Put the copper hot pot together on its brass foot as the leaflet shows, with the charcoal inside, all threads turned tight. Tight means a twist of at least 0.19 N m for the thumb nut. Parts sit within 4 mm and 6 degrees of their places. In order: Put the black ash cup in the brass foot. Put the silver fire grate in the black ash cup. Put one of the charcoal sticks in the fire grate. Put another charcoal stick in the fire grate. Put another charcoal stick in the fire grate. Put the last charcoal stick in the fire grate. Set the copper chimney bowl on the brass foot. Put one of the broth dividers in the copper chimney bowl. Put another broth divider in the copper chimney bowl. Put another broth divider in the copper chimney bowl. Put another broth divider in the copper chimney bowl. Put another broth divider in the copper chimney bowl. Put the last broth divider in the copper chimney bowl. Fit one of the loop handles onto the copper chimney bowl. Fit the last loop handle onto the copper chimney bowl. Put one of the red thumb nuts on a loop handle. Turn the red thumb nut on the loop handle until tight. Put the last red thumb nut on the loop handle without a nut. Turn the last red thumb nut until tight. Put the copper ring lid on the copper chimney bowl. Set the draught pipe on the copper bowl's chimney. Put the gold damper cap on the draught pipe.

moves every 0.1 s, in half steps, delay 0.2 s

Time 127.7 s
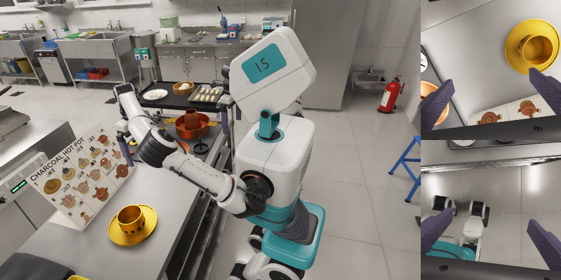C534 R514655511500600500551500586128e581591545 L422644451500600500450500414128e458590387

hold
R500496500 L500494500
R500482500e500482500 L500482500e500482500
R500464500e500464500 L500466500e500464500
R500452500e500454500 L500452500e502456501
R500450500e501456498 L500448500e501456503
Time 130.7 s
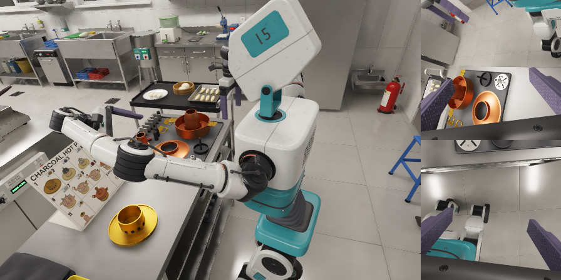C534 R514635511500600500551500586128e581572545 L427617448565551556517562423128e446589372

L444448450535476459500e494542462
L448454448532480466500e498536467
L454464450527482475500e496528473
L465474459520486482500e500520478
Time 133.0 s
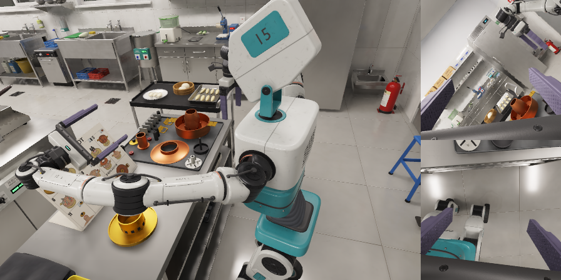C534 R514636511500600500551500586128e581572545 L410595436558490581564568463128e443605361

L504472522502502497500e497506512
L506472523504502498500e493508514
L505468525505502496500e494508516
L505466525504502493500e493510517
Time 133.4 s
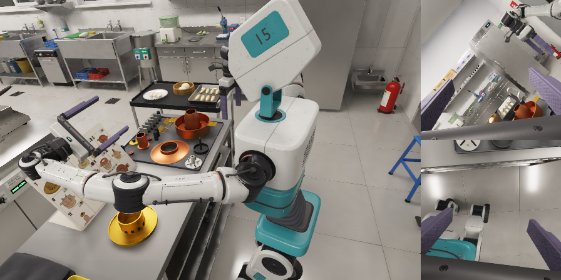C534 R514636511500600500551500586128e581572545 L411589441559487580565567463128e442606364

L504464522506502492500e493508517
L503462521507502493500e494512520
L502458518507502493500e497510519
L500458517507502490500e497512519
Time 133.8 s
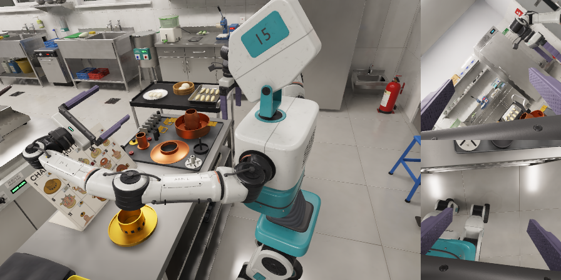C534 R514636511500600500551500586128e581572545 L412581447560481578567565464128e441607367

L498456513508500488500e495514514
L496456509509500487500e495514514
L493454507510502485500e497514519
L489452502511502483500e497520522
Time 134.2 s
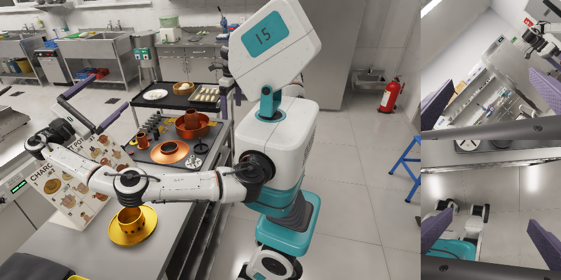C534 R514636511500600500551500586128e581572545 L412572450559472576571562467128e440610372

L485454497512500482500e493518517
L478456493513500480500e498522518
L476454486515500478500e495522518
L471460483514502476500e499524516
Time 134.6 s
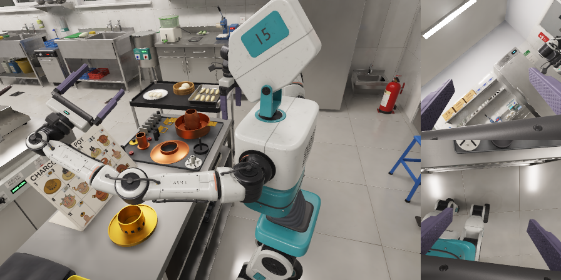C534 R514636511500600500551500586128e581572545 L409561450555459573579555472128e439613376

L465462477515502474500e496520517
L460466470516502472500e498526518
Re500500500 L452470463517504471500e499528519
Re499494502 L448478460517504468500e499528519
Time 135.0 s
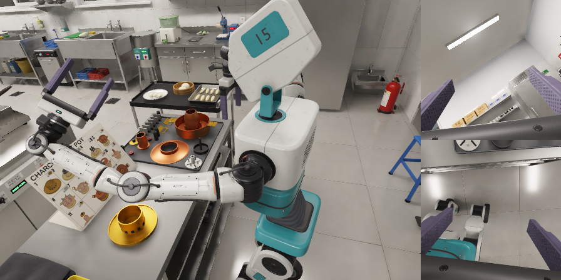C534 R514636511500600500551500586128e581572545 L402553445547442566587543476128e438618380

L448484453517506468500e499526516
L456490447517512471500e500528517
L477488441518520476500e499522519
Re500498500 L499488437518528483500e503518521
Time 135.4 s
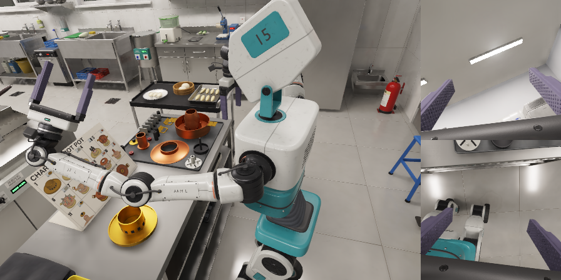C534 R514636511500600500551500586128e581572545 L393549437536427558593527477128e438624384

L511490433518532491500e503512521
L515494435519532493500e501512527
L518494437521528497500e500508532
L515502442524524500500e507508536
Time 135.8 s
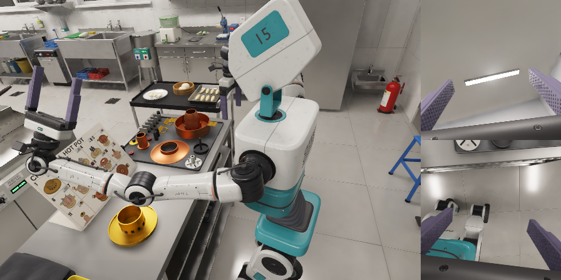C534 R514636511500600500551500586128e581572545 L391546422535415538589519459128e438628388

L513504448526518501500e503502538
L511508455528514502500e506500541
L509508462533508501500e510496550
L506506470539502500500e514492551
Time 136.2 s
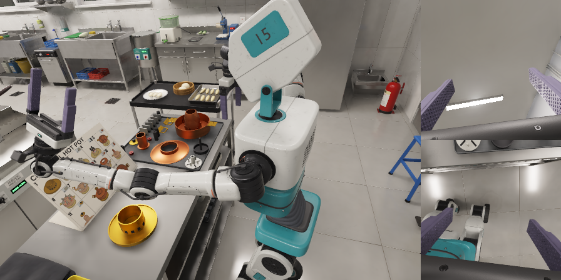C534 R514636511500600500551500586128e581572545 L395547410540410516582527449128e439630395

L497508469539498495500e514488548
L485516458540496491500e513488538
L471526447539498485500e510490531
L461534440536502483500e510492521
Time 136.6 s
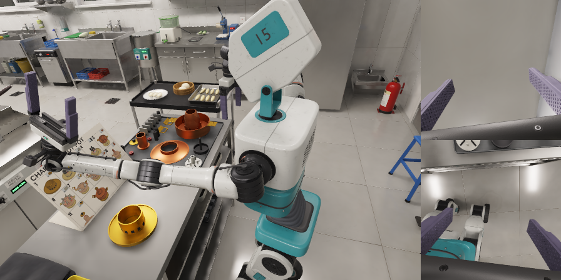C534 R514636511500600500551500586128e581572545 L395549402538408490582538457128e442628405

L458542440534504482500e508494517
L458550445534506482500e509498516
L459556453532506481500e508498520
L459560460532506481500e509496518
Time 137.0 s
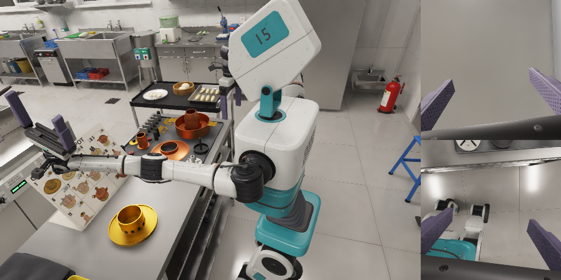C534 R514635511500600500551500586128e581572545 L387557390526410465586538467128e443627411

L462562467531506482500e509492516
L465564477528508483500e508496517
L468564483528508483500e511498519
L469566489528508483500e508492517
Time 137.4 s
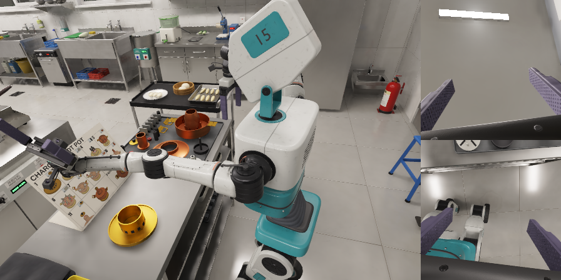C534 R514636511500600500551500586128e581572545 L378570381512418444590533471128e445626414

L470568494526508483500e512496515
L473564501524510485500e508496517
L478564504524508485500e509494516
L480562508522508486500e510494517
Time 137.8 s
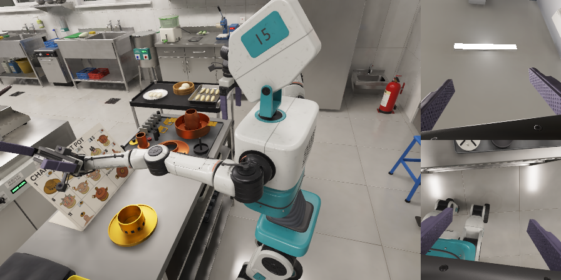C534 R514635511500600500551500586128e581572545 L372584380499430429592527471128e447625418

L481558514521508487500e508496513
Re500500500 L484556516521508487500e507498512
L486550517518508488500e507494514
L489548519517508490500
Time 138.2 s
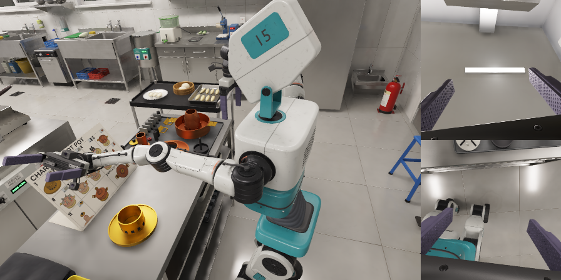C534 R514636511500600500551500586128e581573545 L367598382487444418593523470128e448624421

L489548519517506490500
L491542520515506488500
Re500500500 L493538517514506490500e507492512
L495532518512506493500e503494507
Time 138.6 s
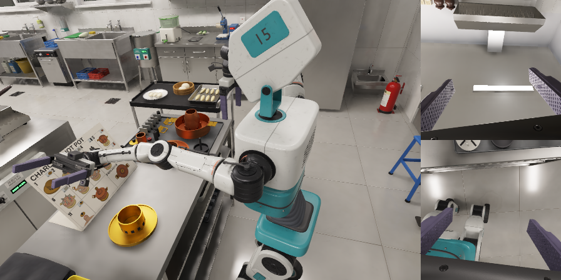C534 R514636511500600500551500586128e581572545 L365608386479456413593519468128e450624423

L496528517509506494500e504496505
Re500498500 L496526517509504494500e504496508
L497522515508504496500e502500504
L497520512506502494500e503498502
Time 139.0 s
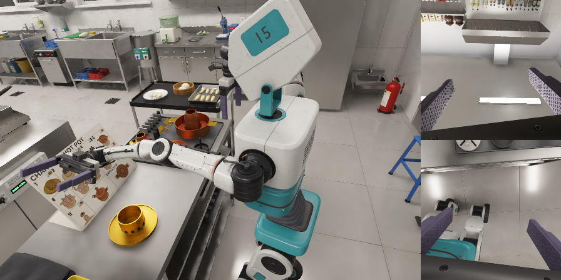C534 R514635511500600500551500586128e581571546 L364615390473464411592517465128e451623426

L498510511505502496500e504494505
L501510506504502498500
L499506504
hold
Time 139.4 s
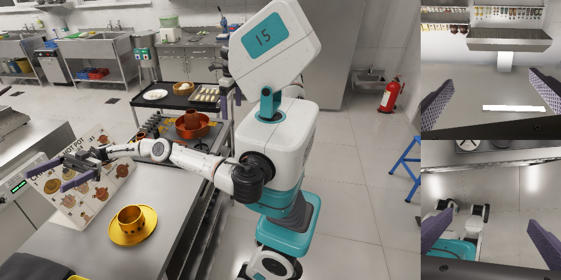C534 R514636511500600500551500586128e581573545 L363619392470469410592515464128e452623426

hold
hold
hold
L502500497
L505502486502496501500
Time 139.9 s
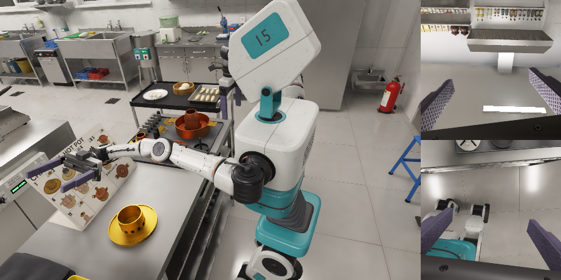C534 R514636511500600500551500586128e581573545 L363620393469470410592516464128e452623427

L510502471505490503500
L520504449508486503500
L530504431510480507500e501482498
L543500415512474511500e493486493
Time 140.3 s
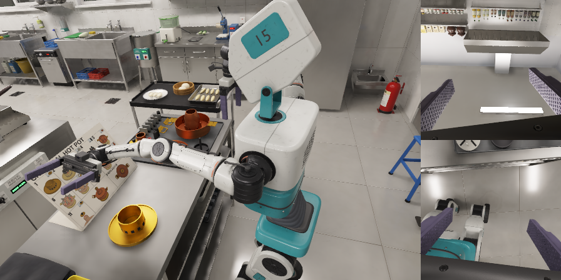C534 R514636511500600500551500586128e581573545 L364620391472470409592516466128e451623426

L555504400515466513500e494480484
L573502388519460518500e491476484
L591500383519456525500e491472484
L608500382520450531500e492468480
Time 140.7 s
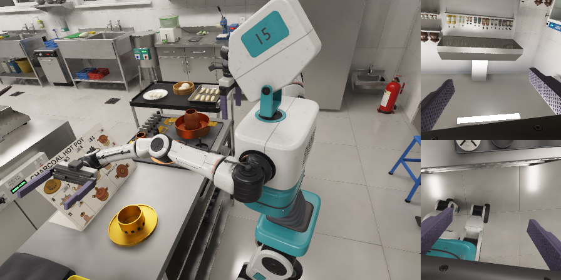C534 R514636511500600500551500586128e581572545 L374621372493478403596526487128e451618424

L625504386523444537500e492462476
L638510400526440544500e491466477
L645514417524438550500e495464479
L645520436522436556500e496462478
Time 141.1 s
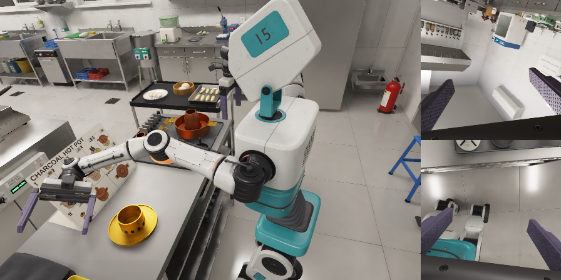C534 R514636511500600500551500586128e581572545 L397621346532496405585546527128e449611420

L636526456524434562500e496458473
L621532475523432566500e496462471
L602536492519434568500e498464474
L577536504516436569500e501464477
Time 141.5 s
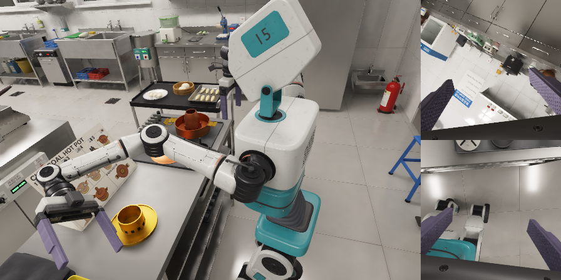C534 R514636511500600500551500586128e581572545 L428625332566532432538564567128e448603416

L553534511516438569500e503466478
L529528510515442568500e501470477
L512518508510448564500e503472481
L498510506509452559500e505474482
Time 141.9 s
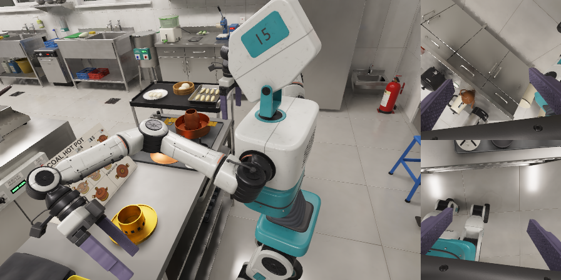C534 R514636511500600500551500586128e581572545 L446633332561574472467556576128e448596411

L491502503507458553500e504478483
L486496500506464548500e503482485
L485490497504470541500e503486488
L487490494503476531500e504488491
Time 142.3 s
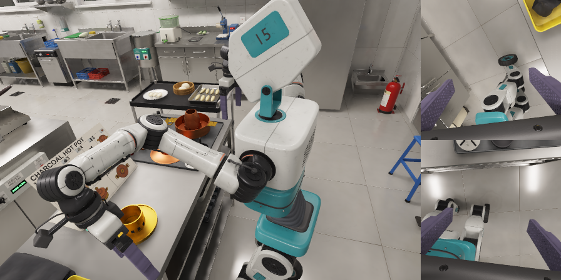C534 R514636511500600500551500586128e581572545 L446636334527596495422525558128e449590406

L491492496503484521500e503490492
L495494497501492513500e499496497
hold
L498500499
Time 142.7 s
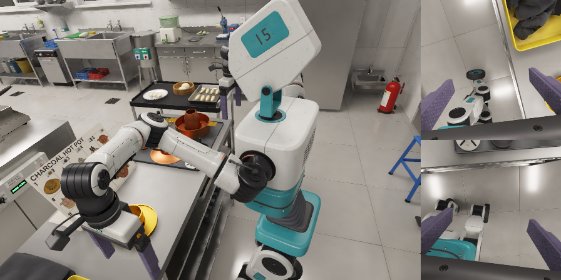C534 R514636511500600500551500586128e581572545 L443634333503600500410502543128e450587404

L500500500500500500500
L500500500
L499500502500500500460
R506498506 L489506512500500500460e508496513
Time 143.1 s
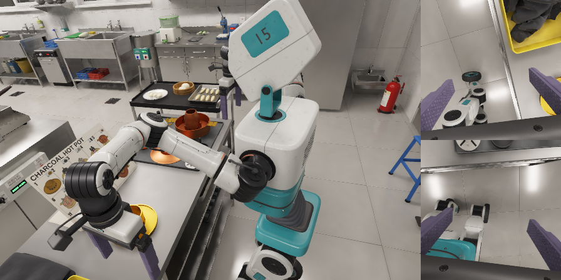C534 R514636511500600500551500586128e581572545 L443633332500600500409500541128e450587404

R513496516 L479512527500500500460e517490528
R525494531 L462522549500502500460e527486545
R533490544 L444530568500504500460e525502556
R542488555 L431536584500504500460e516528562
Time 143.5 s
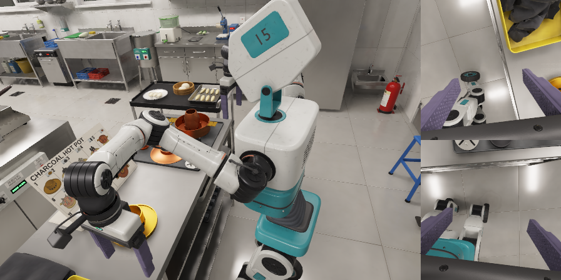C534 R516635512500600500551500586128e583573546 L441635335500600500409500541096e452586407

R548486561 L423542593500504500475e512542561
R546488557 L422544597
R540488548 L421544599500504500500
R529490536 L420544598
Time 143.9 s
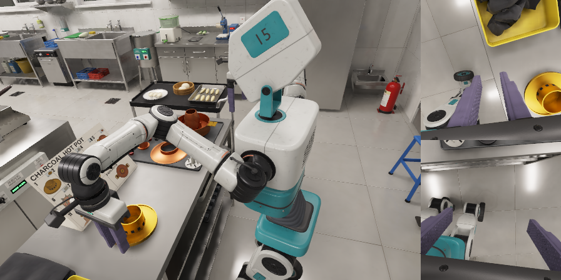C534 R524633524499600499551501586128e593581550 L426642352500600500410500544032e456590420

R519494525 L421544596502504501500
R510498514 L421544596
L420544598501504503500
L418542597501504503500
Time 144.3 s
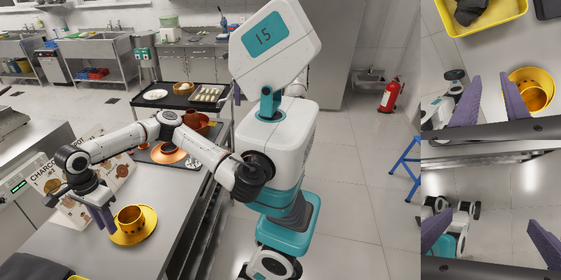C534 R531631532499600499551501586128e600588552 L409652373501600499411501546032e457600428

L419542595501504503500
L425540589
L432536580503504502500
L447526561
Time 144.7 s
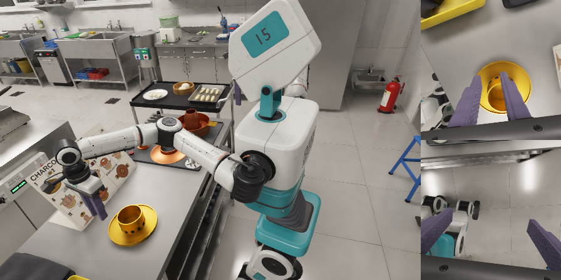C534 R531631533500600500551500586128e600588552 L391662394501600499413501549032e456607430

L464518539
L480508518501500503500
hold
L497498501
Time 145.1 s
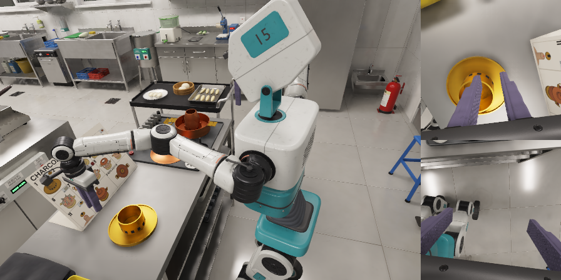C534 R531631533500600500551500586128e600588552 L380668408501600500413501550032e452610425

hold
hold
B499500496
B497500489
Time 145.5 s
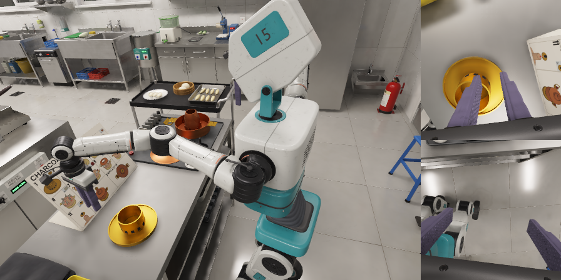C534 R531631533500600500551500586128e600588552 L379668409500600500413500550032e452611425

B495500480
R504500501 L502498501 B492500470
B490500461
L501500503 B488501454
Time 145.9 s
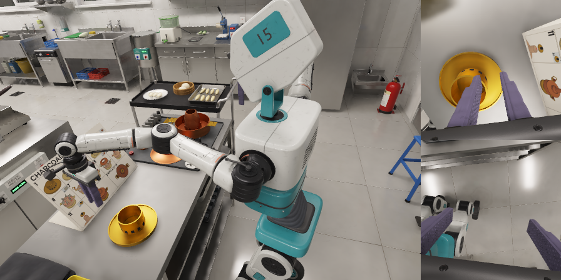C534 R537631533500600500554500584128e605588550 L380668416500600500416500554032e453610428

B486501446
L500500500 B484501439
L502498501 B482501434
B481501429
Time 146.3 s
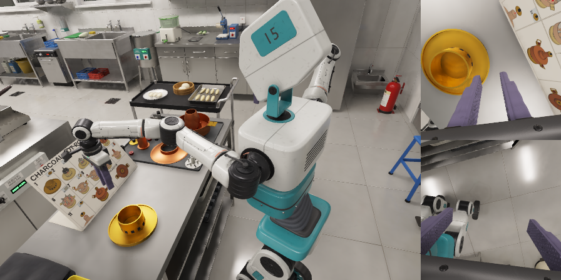C534 R558631532500600500566500575128e625588540 L384669440500600500425500566032e458611439

R501498498 B480501425
L500500500 B480502421
L500500500500502500500 B479502420
R500500500 L500500500 B479502419
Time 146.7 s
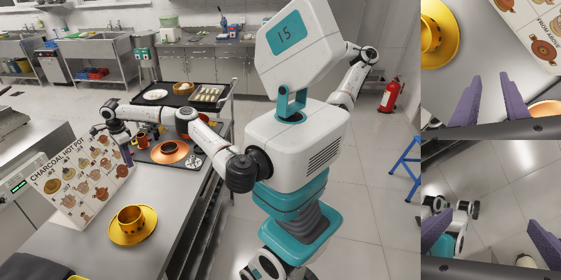C534 R584631525499600500579500561128e654588518 L396668468500600500439500579032e469610455

B479501419
B480501421
B480501424
B481502427
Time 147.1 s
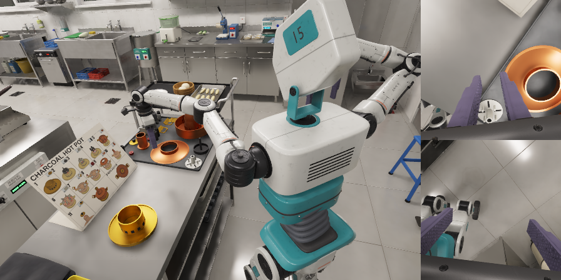C534 R618631508499600500593501537128e681589485 L421668504500600500463500593032e486611470

B482502431
B484501437
B485500444
L498500499 B487500451
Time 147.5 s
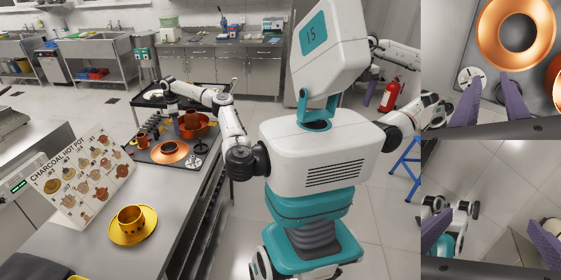C534 R640631488499600500599501516128e697589451 L448668527500600500484500599032e503611480

B489501458
R497500501 B492501466
L497502501 B494500476
B496500485
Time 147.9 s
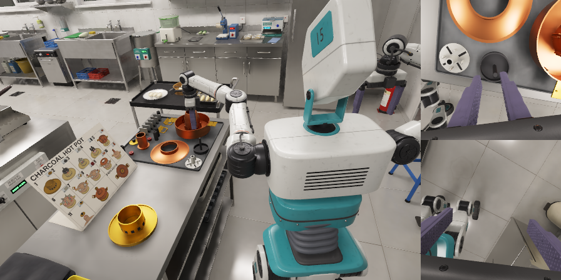C534 R652631472499600500600501502128e704589426 L467668538500600500499500600032e517611484

R499500502 L498500499500498500500
hold
L497502501
hold
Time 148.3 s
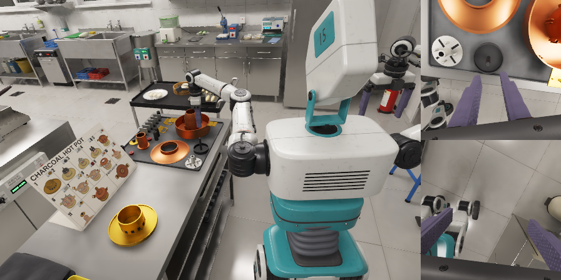C534 R654631468500600500600500498128e705588418 L472668541500600500502500600032e522611485

hold
hold
hold
L498514499
L498530496
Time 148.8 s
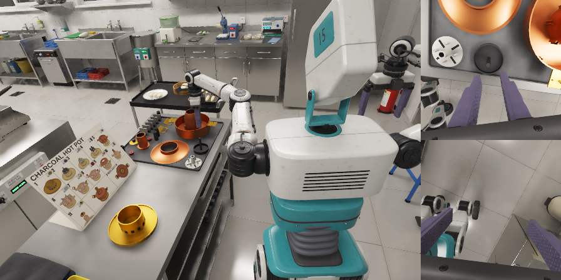C534 R654631468500600500600500498128e705588418 L472668541500600500502500600032e521611485

L498548496500498500500
L496560495
L494564494
L495560497
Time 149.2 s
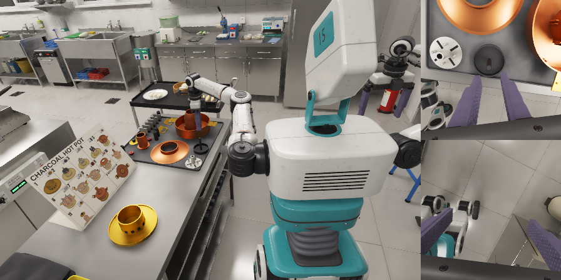C534 R654631468500600500600500498128e705588418 L472673540500600500501500600032e522614485

L498554499
L498546499
L500536500
L499528497
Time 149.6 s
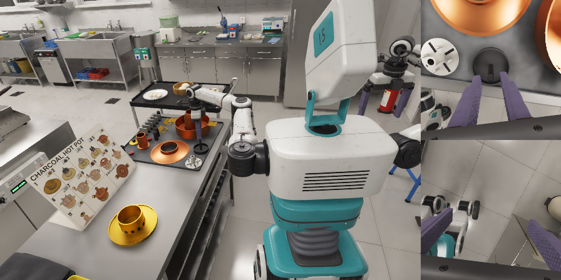C534 R654631468500600500600500498128e705588418 L471686539500600500501500600032e523620486

L501518496
L501508496498498499468
hold
hold
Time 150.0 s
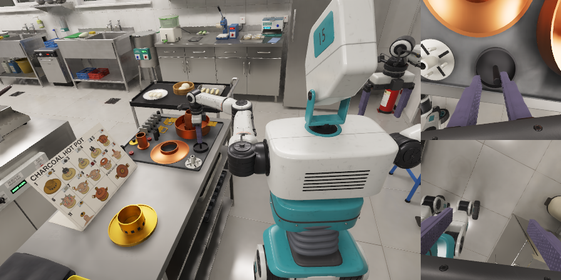C534 R654631468500600500600500498128e705588418 L471693540500600501501499600032e523623486

hold
L497502493497500501500
hold
hold
